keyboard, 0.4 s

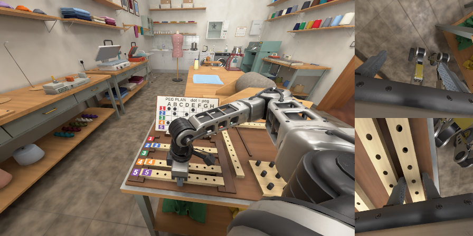R 12 410 242, 0 100 0, -12 0 -99, 36. L -357 253 14, 0 100 0, 81 0 59, 110. Base. Head -36 33. Camera 436, 0 55 84, 100 0 0

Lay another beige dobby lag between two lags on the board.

R> d6 r30 w4
